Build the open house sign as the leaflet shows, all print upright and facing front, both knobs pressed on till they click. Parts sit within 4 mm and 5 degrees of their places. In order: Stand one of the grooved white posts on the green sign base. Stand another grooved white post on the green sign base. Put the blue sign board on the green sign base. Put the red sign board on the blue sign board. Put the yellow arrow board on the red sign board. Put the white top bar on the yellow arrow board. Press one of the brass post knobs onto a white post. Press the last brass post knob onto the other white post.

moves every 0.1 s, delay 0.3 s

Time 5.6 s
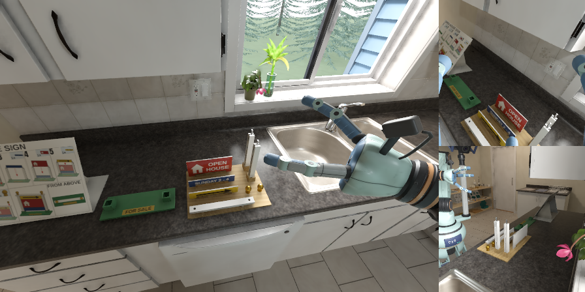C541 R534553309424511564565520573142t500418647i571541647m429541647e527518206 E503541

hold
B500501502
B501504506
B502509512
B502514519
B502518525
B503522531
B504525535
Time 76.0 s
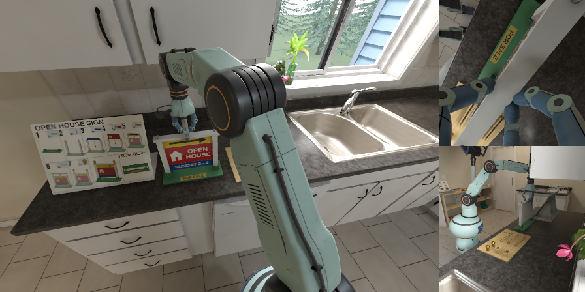C542 R467604383504600494474506596018t500470647i505506644m489506643e509534312 E463541

Rt500496500i505502501m495503501
R500498500t500486500i527513502m479512503
R500487500t500486499i528512502
R501477498502500500500t500494500i521509502
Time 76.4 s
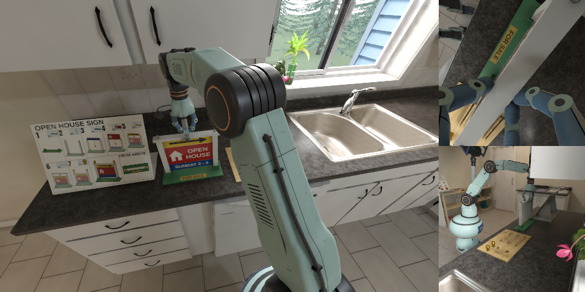C542 R467604383504600494474506596021t500468647i505508644m489507643e509534312 E463541

R506478488507501501500t500504500
R511485477513502503500t500507500
R515490471517502504500t500505500i501500500m499501501
R517494470518501504500
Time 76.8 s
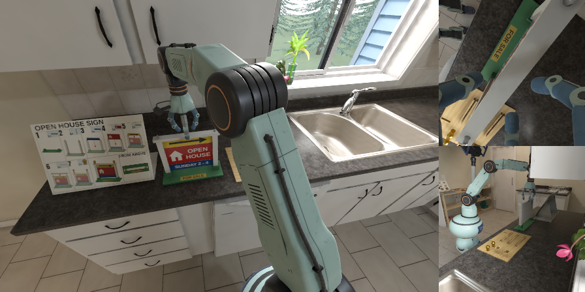C542 R467598383503600496475505597061t500455646i530518646m470517646e510532310 E463541

R521498472517500504500
R527500476517498503500
R535505485515495499500
R541509494513492494500
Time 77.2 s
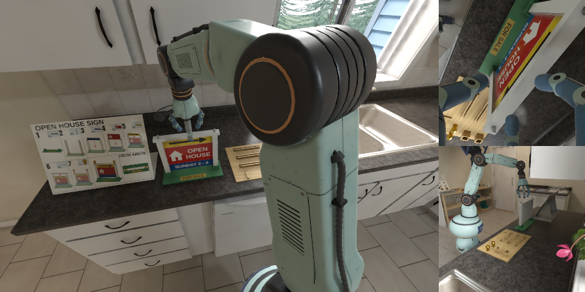C542 R473594373498598519477481596060t500462647i533519647m467519647e521518289 E463541

R545512503511491491500
R546513507510491489500
R547514509510490488500
R548514509509490487500
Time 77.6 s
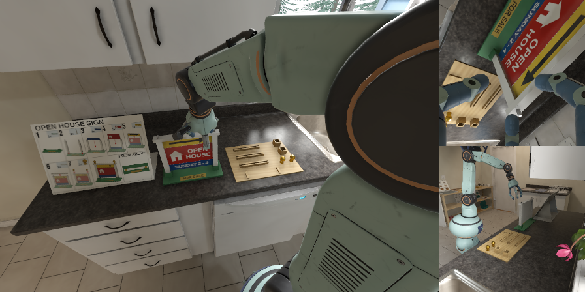C542 R488595366496591542470459586060t500462647i533519647m467519647e534513269 E463541

R550515509509490487500
R551515510509490488500
R551516510508491489500
R550517510507491489500
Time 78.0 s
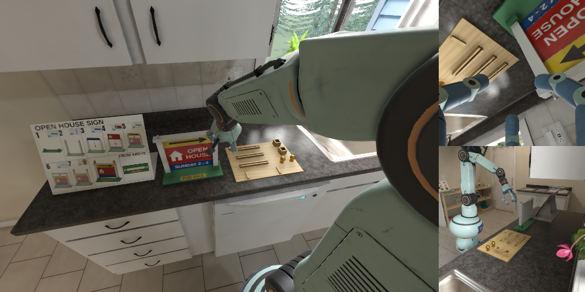C542 R508601370503584554450454574060t500462647i533519647m467519647e537512262 E463541

R550519509506491491500
R552520508506491492500
R552520508505492494500
R552520507503492495500
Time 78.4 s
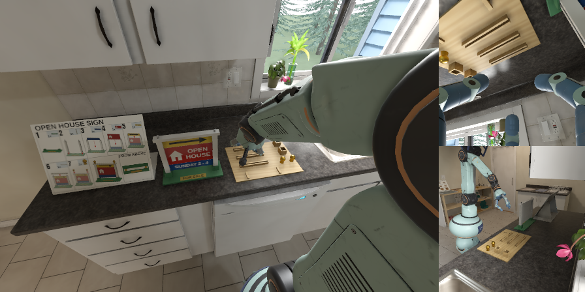C542 R530608374507576565433455559060t500462647i533519647m467519647e535512261 E463541

R552521507502491496500
R551522507502491496500
R550523506502492496500
R550524506502492497500
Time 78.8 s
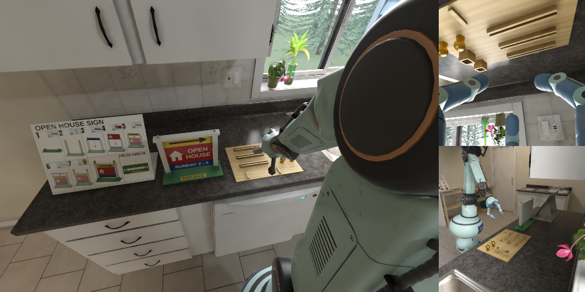C542 R552618377503570571421458545060t500462647i533519647m467519647e534513272 E463541

R550524506502491497500
R549524507502490497500
R544525509501490498500
R539527512500491498500
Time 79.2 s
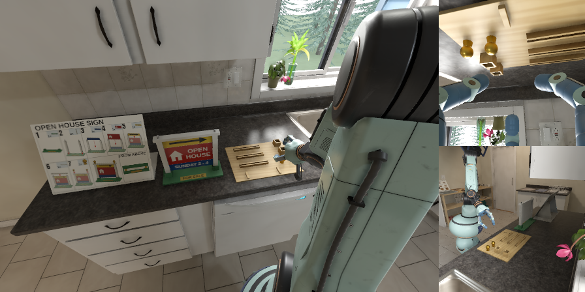C542 R573628380496568573414460532060t500462647i533519647m467519647e544516290 E463541

R524526516500495499500
R509522518501498499500
R501513512
hold
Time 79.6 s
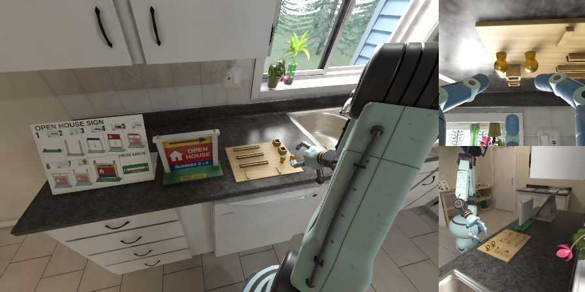C542 R592639384486567572409462518060t500462647i533519647m467519647e563526305 E463541

hold
R500499500
hold
hold
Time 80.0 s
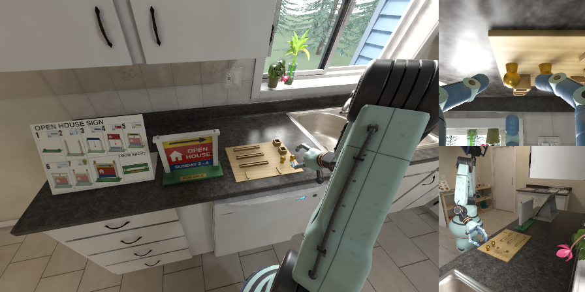C542 R595645388485567573408463515060t500462647i533519647m467519647e568531310 E463541

R499505506t500505500i496497500m505497500
R498510511
R497512514t500505500i496498500m505497500
R497512514t500505500i496498500m505497500
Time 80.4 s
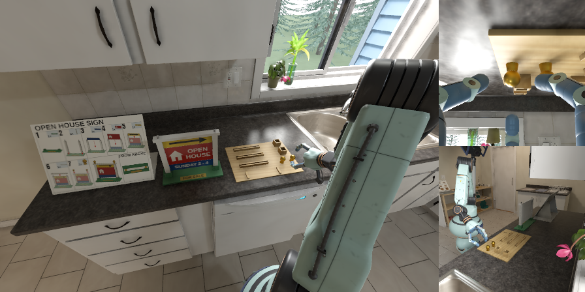C542 R595645389485567573408463516060t500462647i533519647m467519647e567531310 E463541

R498511512t500505500i496498500m505497500
R498510510t500505500i496498500m505497500
R499506506t500505500i496498500m505497500
Rt500505500i496498500m505497500
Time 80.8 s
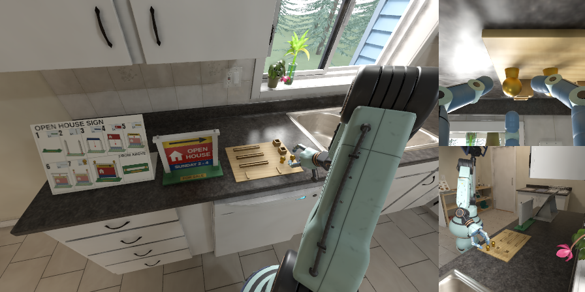C542 R594650394485567573408463516048t500468647i529516646m473516647e568534315 E463541

Rt500505500i496498500m505497500
Rt500505500i496498500m505497500
Rt500505500i496497500m505497500
Rt500505500i496497500m505497500
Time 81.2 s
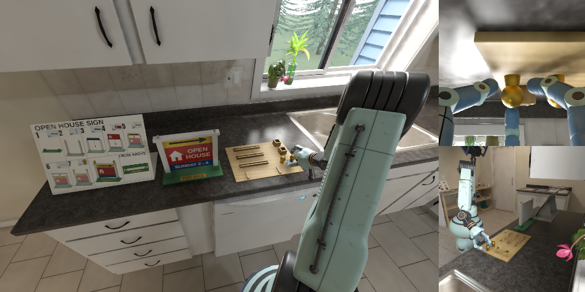C542 R593653397485567573408463516036t500474647i524514646m479513647e569537318 E463541

Rt500505500i496497500m501499499
Rt500500499i496498500
Rt500502500i499500500m503498499
Rt500514493i484491491m519488490
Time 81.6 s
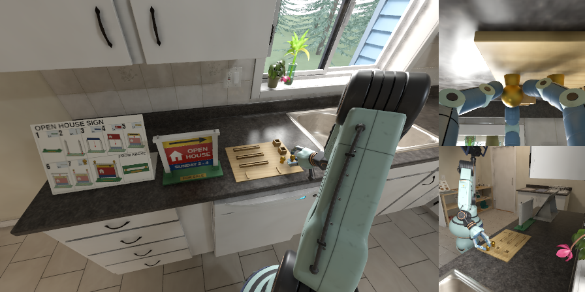C542 R593653397485567573408463516025t500480647i519511647m483510648e569537318 E463541

Rt500524487i473484481m530482479
Rt500525485i471483479m531482477
R500498500t500524486
R498488500t500523487m530482478
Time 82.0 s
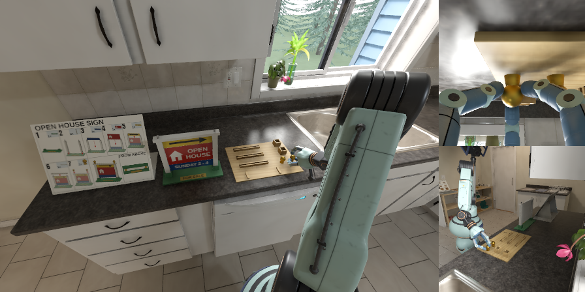C542 R593653397485567573408463516022t500482647i517510647m484510647e569537318 E463541

R495477499
R481469496500501500500m529482479
R467465494499503500500
R459464492499503500500
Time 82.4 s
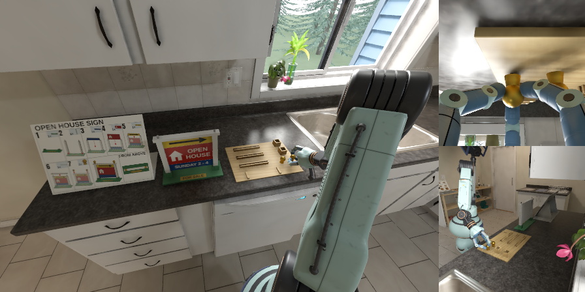C542 R593651397485567573408463516020t500483646i517509646m486509646e568535317 E463541

R459466492500503500500t500526484i468482476m532480475
R459466492500503500500t500529481i465480471m535479470
R459466492500504500500t500532479i462479467m538477466
R458465492501504500500
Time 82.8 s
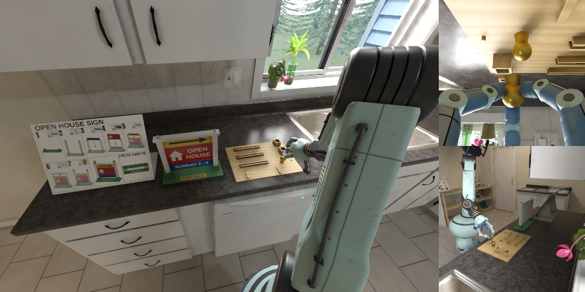C542 R581636395488568573409463519019t500483646i517509646m486509646e555525306 E463541

R457465491502503500500t500529482i465480472m535479471
R459466491502503500500t500524486i470483478m529481478
R458466492502504500500t500523487i471484479m528482479
R458467492503504499500
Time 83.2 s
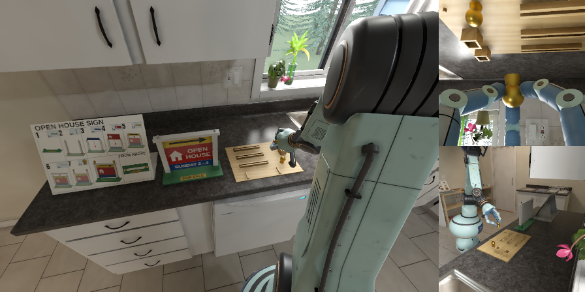C542 R562620391493567574410464524019t500484646i517509646m486509646e541516289 E463541

R458467492503503499500
R459467492503503500500
R458467492503503500500
R455471492502503500500t500526484i467482475m531480475
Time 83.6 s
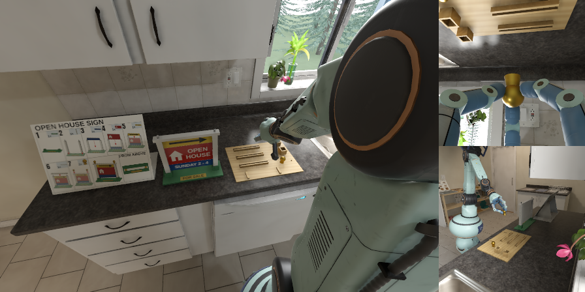C542 R544605387499564577411464529019t500483646i517509646m486509646e534513270 E463541

R453476492501502501500t500523487i471484479m528482479
R449481493500501501500
R448488493499501501500t500526484i467482475m531480475
R447494494498500501500t500529482i464480471m534479471
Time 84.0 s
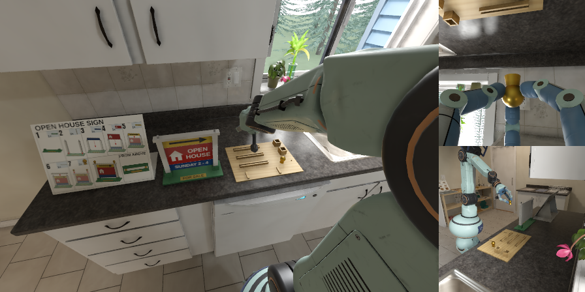C542 R526591384504561579412464532019t500483646i517509646m486509646e536512258 E463541

R447500495497500501500t500532479i462479467m537477467
R445502495496500501500
R445503495496499501500
R445502494497500501500t500531479
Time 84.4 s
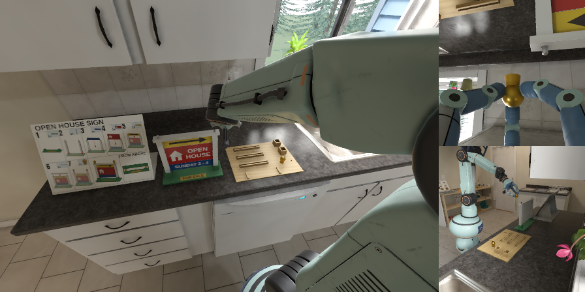C542 R503585380505562579413463534019t500483646i517509646m486509646e539512261 E463541

R447502494498500501500
R446503494498500501500t500527484i466482474m532480475
R445503495498500501500t500526485i467482475m531480476
R445502495498501501500t500525485i468482476m530481477
